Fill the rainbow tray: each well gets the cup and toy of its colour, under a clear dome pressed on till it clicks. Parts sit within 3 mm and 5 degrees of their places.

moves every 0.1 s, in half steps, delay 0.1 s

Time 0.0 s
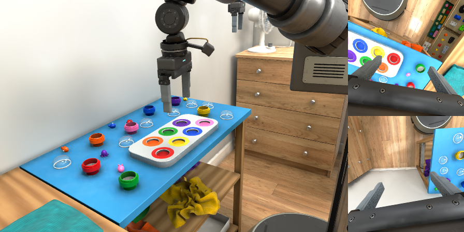C522 R576537604500600500457500410110e638453597 L498563425500600500457500410110e504481366

hold
B500500502
B500500508
B500500517
B500500526
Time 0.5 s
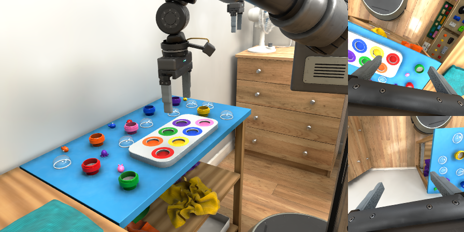C522 R573537603500600500459500409110e634453598 L499562422500600500459500409110e506481363

L499500496 B500500534
R497498497 B500500541
B500500548
B500500554
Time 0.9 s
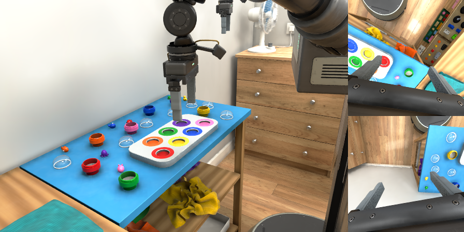C522 R555537595500600500470500404110e617453598 L504562406500600500471500404110e519481349

R500500500 B500500560
L502500498 B500500567
B500500572
R500500498 B500500575
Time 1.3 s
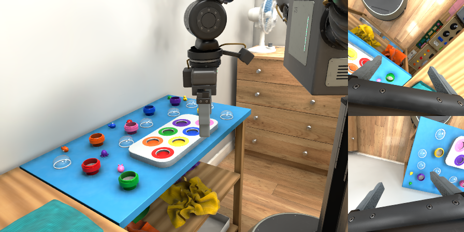C522 R530537579500600500490500401110e590453593 L517562384500600500490500400110e543481330

B500500577
R500500498 B500500580
B500500581
B500500582
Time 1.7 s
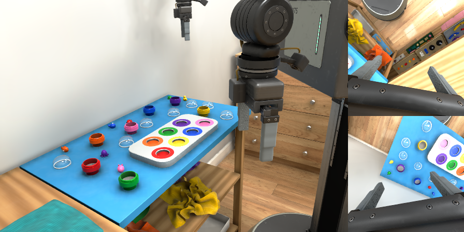C522 R504537552500600500514500401110e559453581 L538562360500600500514500401110e576481314

R500498500 B500500581
B500500580
B500500580
B500500576
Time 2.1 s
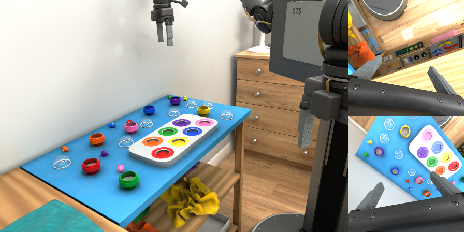C522 R485537520500600500538500407110e531453561 L565563342500600500538500407110e613481306

B500500573
B500500568
R502500501 B500500562
B500500558
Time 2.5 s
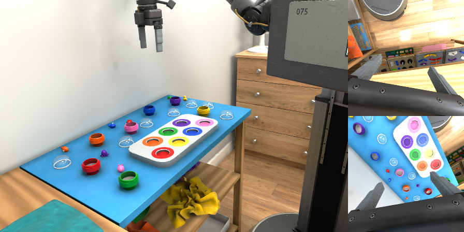C522 R476537489500600500556500417110e512453540 L591563332500600500556500417110e645481307

B500500551
L499500501 B500500543
R500500503 B500500535
B500500528
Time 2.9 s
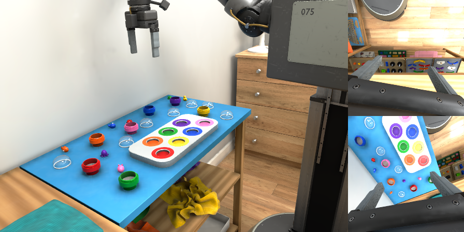C522 R473537469500600500567500426110e502453523 L609563328500600500567500426110e666481311

B500500520
R500500503 B500500512
R500500503 L498500501 B502500504
B509500500
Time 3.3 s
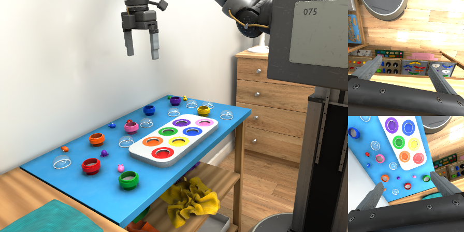C522 R473537463500600500570500429110e499453518 L614563328500600500570500429110e671481313

B522500499
L495502496 B536500500
B547500500
B555500500
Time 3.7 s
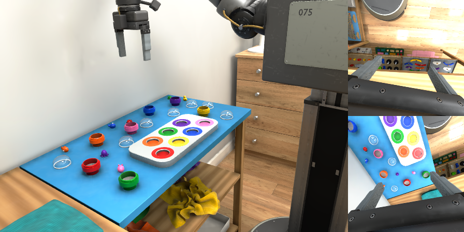C522 R463537454500600500570500429110e490453509 L604562318500600500570500429110e661481303

B560500500
B560500500
B559500500
B553500500
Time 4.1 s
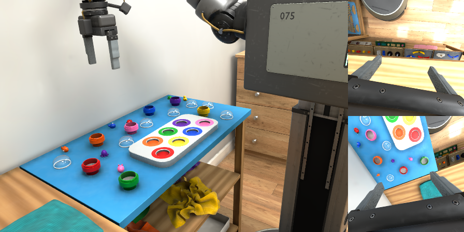C522 R444537435500600500570500429110e471453491 L585563300500600500570500429110e642481285

B544500500
B532500500
B519500500
B506500499
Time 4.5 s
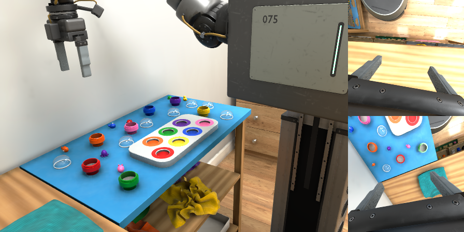C522 R432537424500600500570500429110e460453480 L573563289500600500570500429110e632481275

B500500494
B499500487
B500500479
B500500472
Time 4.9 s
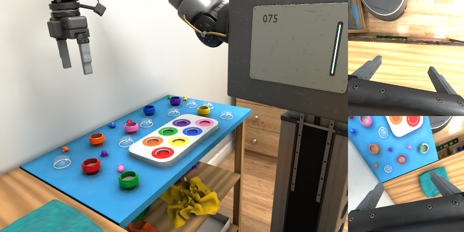C522 R434537430500600500567500426110e462453484 L570562290500600500568500426110e627481273

R498502501 B500500464
R501500504 L498498501 B500500457
B500500451
B500500446
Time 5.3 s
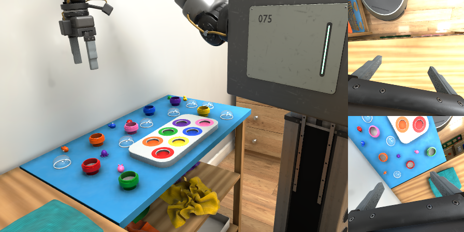C522 R436537449500600500558500418110e471453500 L553562293500600500558500418110e608481269

R499500501 B500500440
B500500434
L499500502 B500500431
B500500426
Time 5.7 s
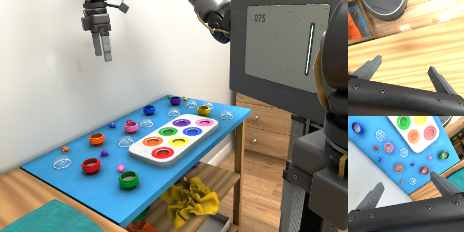C522 R444537478500600500541500409110e489453520 L529563301500600500541500409110e578481268

R502500501 B500500423
R502500501 B500500421
B500500418
B500500418
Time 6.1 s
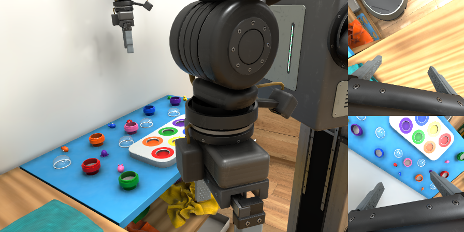C522 R462537510500600500518500402110e516453541 L502563319500600500518500402110e541481274

B500500417
B500500417
B500500418
B500500419
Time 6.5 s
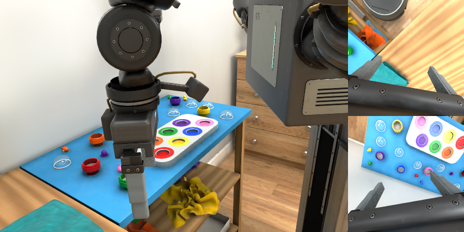C522 R488537538500600500492500400110e548453554 L479563343500600500493500400110e506481290

B500500421
B500500424
B500500428
B500500432
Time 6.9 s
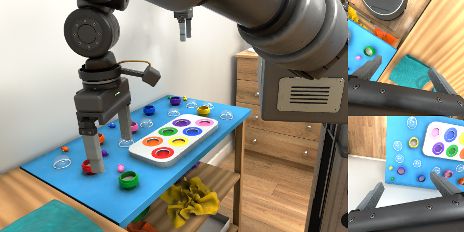C522 R518537557500600500469500405110e580453559 L464563370500600500470500405110e477481312

B500500438
B500500443
B500500447
R498500499 B500500454
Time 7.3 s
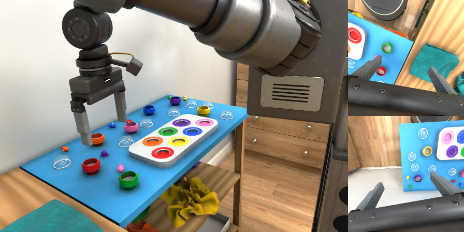C522 R544537567500600500453500412110e605453558 L456563392500600500453500412110e460481333

B500500461
L501500497 B500500468
B500500476
B500500483
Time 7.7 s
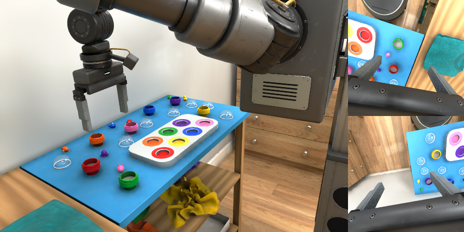C522 R558537571500600500444500417110e618453555 L454563405500600500444500417110e452481346

R497498499 L499500498 B500500490
L499500498
hold
hold
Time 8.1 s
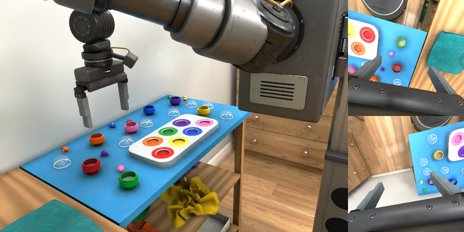C522 R561537571500600500443500418110e620453555 L454563407500600500443500418110e450481348

hold
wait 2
R501500502
R503498503499498503500
R508496508500498504500
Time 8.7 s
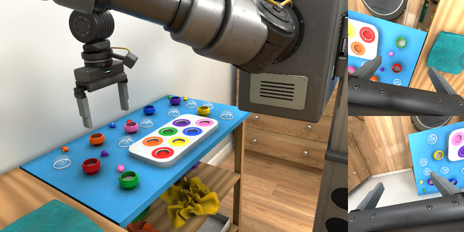C522 R561537571500600500443500418110e621454555 L454563407500600500443500418110e450481348

R512494512501496508500
R514494516500496511500e533504496
R516494517499494513500e541506495
R517492519499492513500e547512497
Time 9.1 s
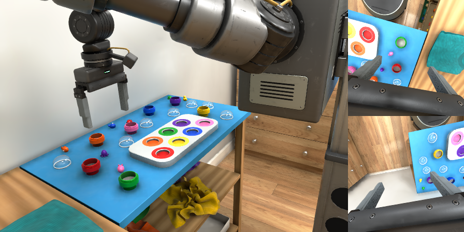C522 R563536574494600500445496416110e628455554 L454562407500600500443500418110e450481348

R518494521501492517500e552520499
R520496522502490519500e558524498
R521498523503488521500e563530498
R519500524503486523500e563536498
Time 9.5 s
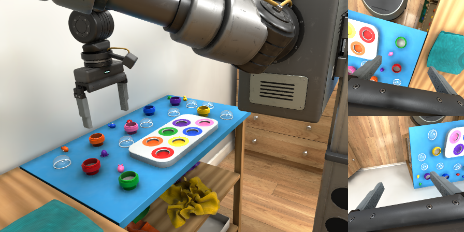C522 R567535578481598499452490413110e640460554 L454563407500600500443500418110e450481348

R516504521502484525500e564544500
R511506519503482527500e564550500
R506508519506480528500e561558504
R501512517507476530500e557566505
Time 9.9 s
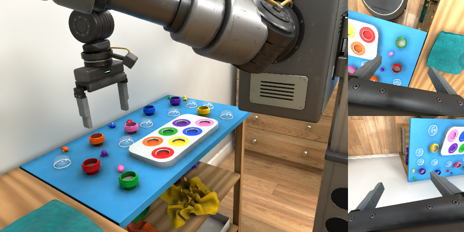C522 R570535583463593498466485407110e654470554 L454563407500600500443500418110e450481348

R490514513507474532500e552574508
R480516509510474533500e542580510
R469516505513472534500
R458514499515468535500
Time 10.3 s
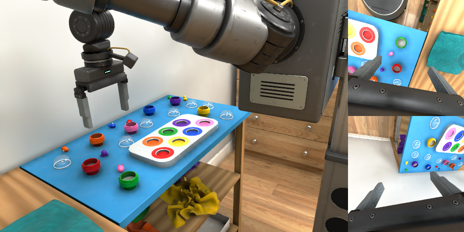C522 R567539585443582495488485402110e662487556 L454563407500600500443500418110e450481348

R446512496518466536500e508588523
R434508490519466538500e494592527
R422508482521464537500e483590531
R416516474521462532500e463582536
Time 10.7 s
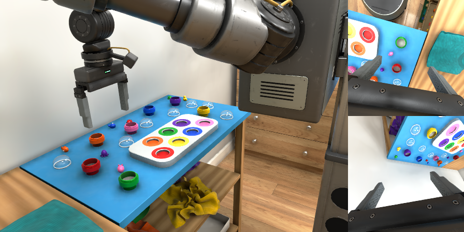C522 R555541584425565488515499401110e662505562 L454563407500600500443500418110e450481348

R415538461519460524500e447576539
R417562447517456514500e433570541
R419576435518452507500e417558544
R420574428519450504500e408542539
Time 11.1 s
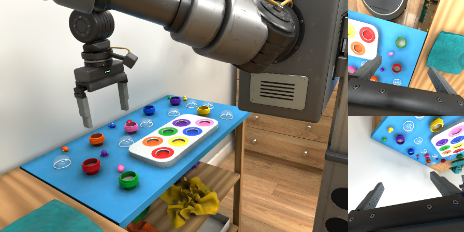C522 R538550575422556472543516411110e648520570 L454562407500600500443500418110e450481348

R426572421522448501500e400528536
R430566417526446499500e394510532
R438556420529446500500e392496528
R447552425530444500500e393486519
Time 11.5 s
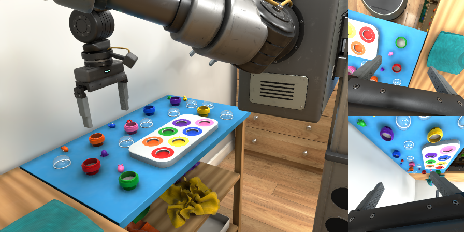C522 R522565558436562455573530438110e626523577 L454563407500600500443500418110e450481348

R458546435534446498500e394472517
R469540446536446497500e398460508
R479534461538448496500e405448498
R487530475537450495500e411440496
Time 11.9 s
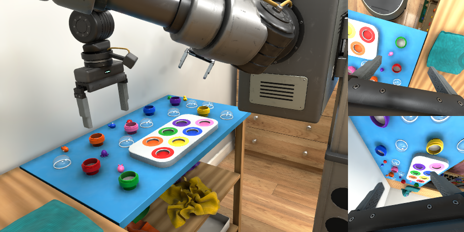C522 R514573547454573449589539475110e609519579 L454563407500600500443500418110e450481348

R493524490539454494500e422436491
R499516503538456492500e428432486
R505510515538458492500e435434481
R507504525535462491500e441428476
